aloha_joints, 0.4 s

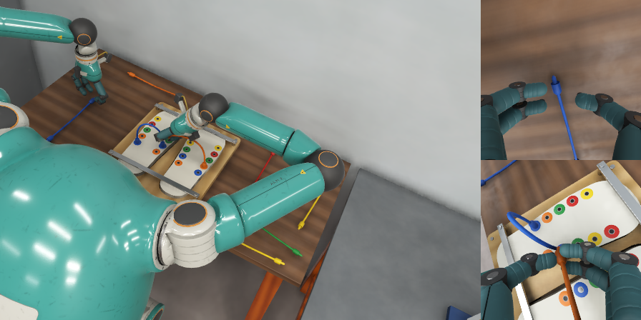R joints 112 63 -71 126 -88 55 -64, 418 20 854, 4 56 -83, 90 -38 -21, 3, tips 0 -13 129, 12 7 130, -12 7 130. L joints 115 93 -86 116 -81 79 -57, 467 317 807, -1 0 -100, -26 -97 0, 32, tips 0 25 130, 12 -24 131, -12 -24 131. Torso joints 329. Base. Camera -280 -398 1752, 62 17 -76, 43 -89 15
[2.006, 1.631, -1.498, 2.024, -1.416, 1.382, -1.001, 0.25, 0.000, 0.025, 0.130, 0.012, -0.024, 0.131, -0.012, -0.024, 0.131, 1.961, 1.107, -1.239, 2.203, -1.532, 0.958, -1.121, 0.02, 0.000, -0.013, 0.129, 0.012, 0.007, 0.130, -0.012, 0.007, 0.130, 0.329, 0.000, 0.000, 0.000]

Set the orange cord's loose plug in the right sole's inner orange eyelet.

[2.006, 1.631, -1.498, 2.025, -1.416, 1.382, -1.001, 0.26, 0.000, 0.025, 0.130, 0.012, -0.024, 0.131, -0.012, -0.023, 0.131, 2.194, 0.958, -1.313, 2.038, -1.333, 1.393, -0.985, 0.00, 0.000, -0.006, 0.125, 0.012, 0.001, 0.127, -0.012, 0.002, 0.128, 0.329, 0.000, 0.000, 0.000]
